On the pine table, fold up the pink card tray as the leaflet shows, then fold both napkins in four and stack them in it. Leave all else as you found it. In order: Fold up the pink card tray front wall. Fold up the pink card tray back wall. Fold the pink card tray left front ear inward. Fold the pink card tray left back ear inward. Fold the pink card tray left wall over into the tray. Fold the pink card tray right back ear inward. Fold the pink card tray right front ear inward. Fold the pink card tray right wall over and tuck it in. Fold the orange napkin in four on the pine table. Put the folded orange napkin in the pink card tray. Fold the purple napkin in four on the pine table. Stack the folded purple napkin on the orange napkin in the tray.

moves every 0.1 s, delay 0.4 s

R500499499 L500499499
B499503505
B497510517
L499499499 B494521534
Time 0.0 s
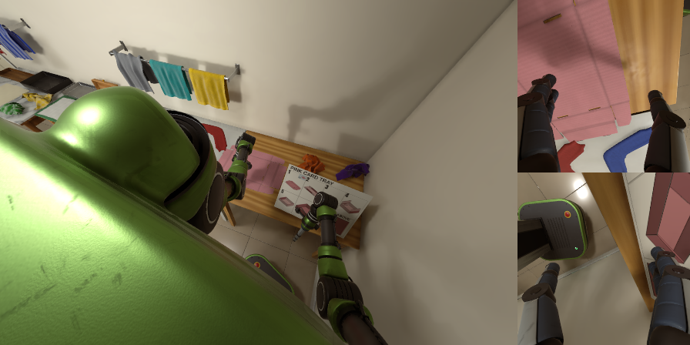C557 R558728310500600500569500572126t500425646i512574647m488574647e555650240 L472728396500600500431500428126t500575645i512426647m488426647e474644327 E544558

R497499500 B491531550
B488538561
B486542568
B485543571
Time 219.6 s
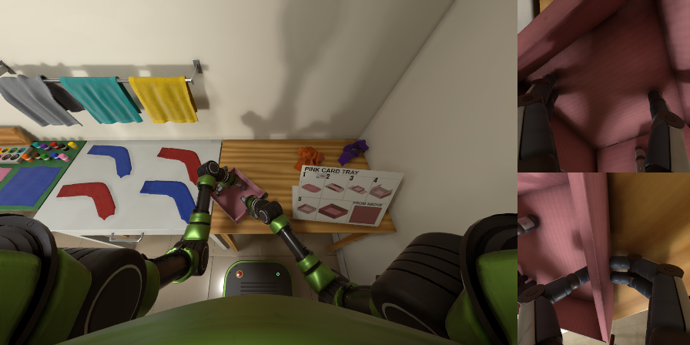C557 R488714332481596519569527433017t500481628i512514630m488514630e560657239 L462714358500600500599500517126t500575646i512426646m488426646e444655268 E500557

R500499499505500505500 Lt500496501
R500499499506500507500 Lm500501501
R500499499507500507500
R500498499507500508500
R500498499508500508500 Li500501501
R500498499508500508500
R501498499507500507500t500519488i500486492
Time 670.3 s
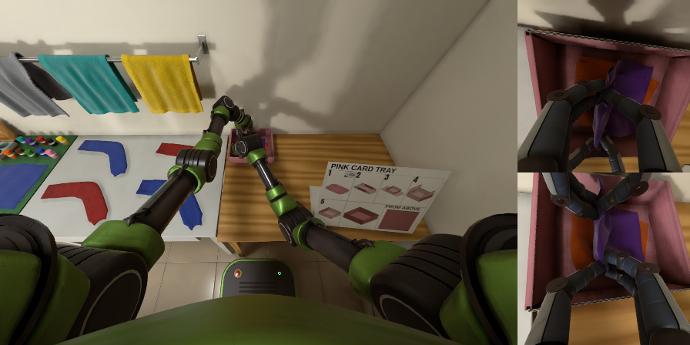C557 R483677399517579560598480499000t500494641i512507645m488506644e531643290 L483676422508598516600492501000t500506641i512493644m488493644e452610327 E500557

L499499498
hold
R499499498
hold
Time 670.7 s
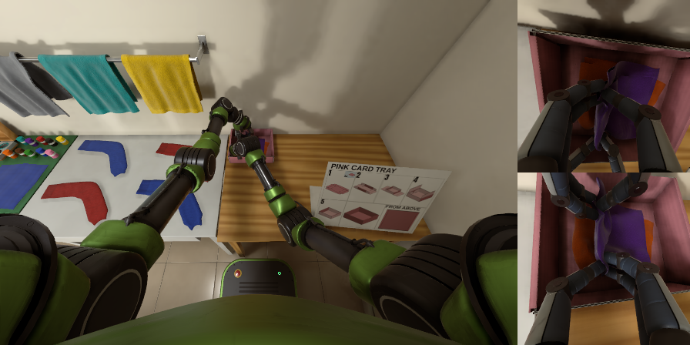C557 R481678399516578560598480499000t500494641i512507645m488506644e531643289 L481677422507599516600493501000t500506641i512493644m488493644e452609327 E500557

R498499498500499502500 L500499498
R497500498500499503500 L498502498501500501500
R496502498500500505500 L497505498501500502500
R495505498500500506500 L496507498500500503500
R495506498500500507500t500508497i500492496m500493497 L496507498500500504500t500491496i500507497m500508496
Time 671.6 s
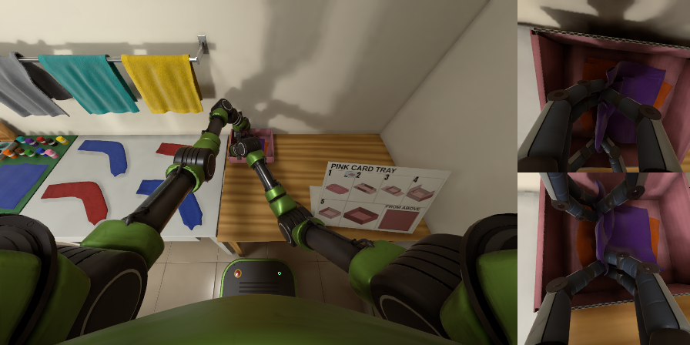C557 R480679399512579560599485499000t500494641i512507645m488506644e531643289 L479680422505599516600495501000t500506641i512493644m488493644e452609328 E500557

R497498498501500508500t500487503i500511501m500511501 L497497498500500507500t500514503i500489502m500489502
R497496499500500507500t500487502i500511501m500512501 L496496497500500506500t500515503i500488502m500487502
R496495499500500506500i500508501m500508501 L496494498500500506500t500508502m500492501
R494492500500500504500 L495492497500500506500t500504500m500495500
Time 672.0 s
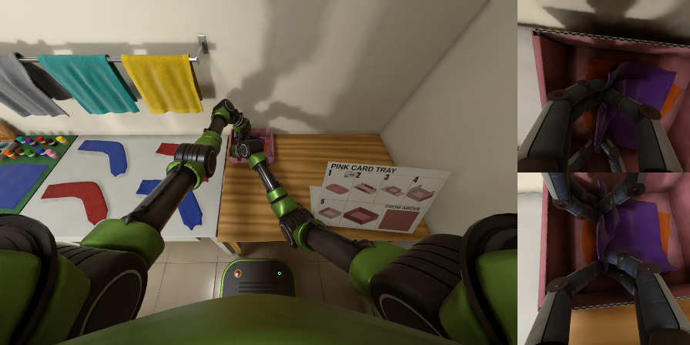C557 R478681399505580560600494499000t500491643i512509645m488508645e533644288 L478681422498599516600502501000t500508643i512491645m488492645e453606329 E500557

R493490499500500503500t500498500m500503500 L494489497500500507500t500502500
R491487499500500503500 L492487497500500506500t500501500
R490485499i500501500m500501500 L491484498500500505500
R490482499500500501500 L490482497
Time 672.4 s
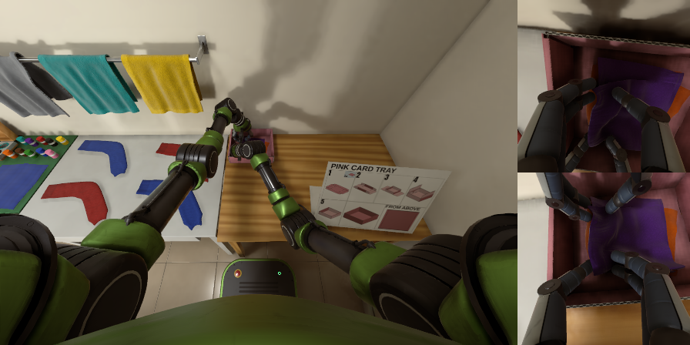C557 R477680399500580560600501499024t500479645i512520647m488520647e533644288 L477680422491598516600509501025t500521646i512480647m488480647e454606329 E500557

R491480499500500499500 L490480498500500502500
R493478499500500497500t500499500i500501500 L492478498i500499500
R495476499 L495475498500500499500
R498477498500500497500t500498500i500502500m500502500 L497477498t500502500i500498500m500498500
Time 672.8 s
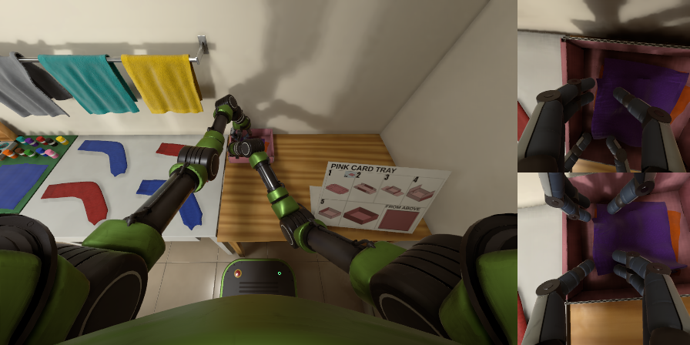C557 R474676399498580560600504499026t500478645i512521647m488521646e532644289 L474676422485598515599515501026t500522646i512479647m488479647e454608327 E500557

R503480496 L499482498
R506483494t500498500i500502500 L501487497t500502500i500498500m500498500
R509485493 L502489497501500500500
R511485491499500500500t500498500i500502500m500502500 L502490496t500502500i500498500m500498500
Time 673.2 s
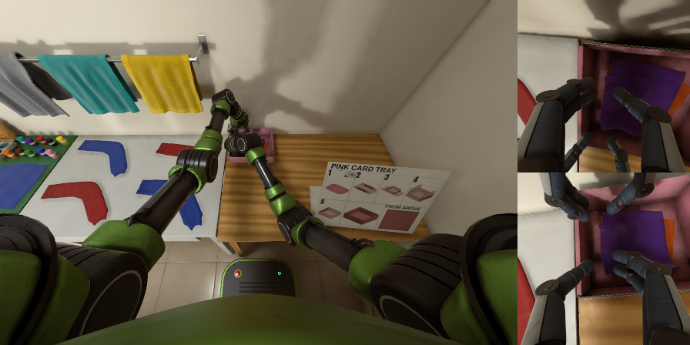C557 R472669399500580560600501499028t500477645i512522647m488522647e530642290 L472669422486598516599514501027t500523646i512478647m488478647e453610327 E500557

R512485490 L502489496
R514484488t500498500i500502500m500503500 L501489495501500500500t500502500i500497500m500498500
R515485488499500500500m500502500 L501490495i500498500m500498500
R516486486t500498500i500502500m500502500 L501491494501500500500t500502500i500497500m500498500
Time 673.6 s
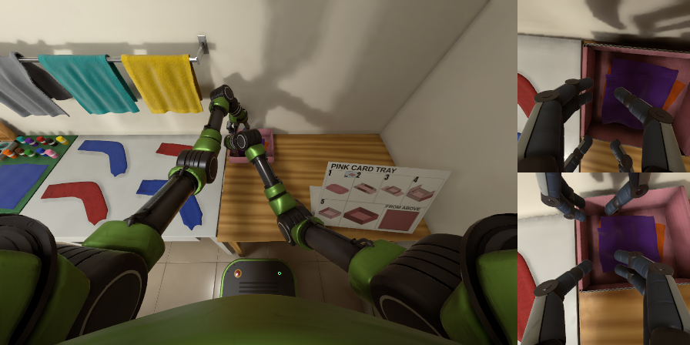C557 R474664397501580560600500499032t500475645i512524647m488523647e531643290 L472665421486598516599514501031t500525646i512476647m488476647e453611326 E500557

R517488485 L502492493502499500500m500498500
R518488483498501499500t500498500i500503500m500502500 L502492491t500503500i500498500m500498500
R520488482 L502492490503499500500t500502500m500498500
R521489480498501499500t500498500m500503500 L501493488t500502500i500498500m500498500
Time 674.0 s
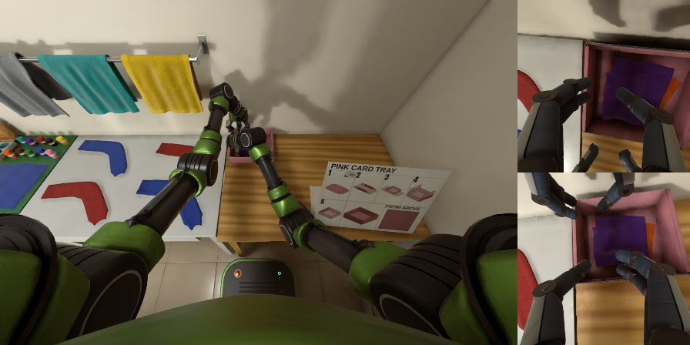C557 R478659393500581559600500499036t500473645i512526647m488526647e533644288 L472662421486598517599514501036t500527646i512474647m488474647e453613325 E500557

R522490479498501499500m500502500 L501494486503500499500m500498500
R523490478498501499500t500498500i500502500m500502500 L501494484t500502500i500498500m500498500
R523491477498501499500t500498500 L501494483502499499500
R523491477498501499500t500497500i500503500m500502500 L501494481502499500500t500502500i500498500m500498500
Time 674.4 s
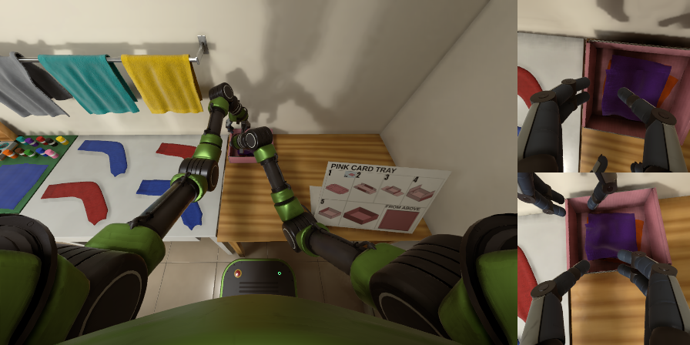C557 R484656388501582558600499499040t500471645i512528647m488528647e536646285 L473660418486597519599514503040t500529646i512472647m488472647e453618322 E500557

R523492476498501499500t500498500 L501494480503499500500t500502500m500498500
R524492477497501499500t500498500i500502500m500503500 L501494479t500502500i500497500m500497500
R524493477497501498500m500502500 L501495478502499500500t500502500m500498500
R523494478498502498500t500498500i500502500m500503500 L501495478502499499500t500502500i500497500m500498500
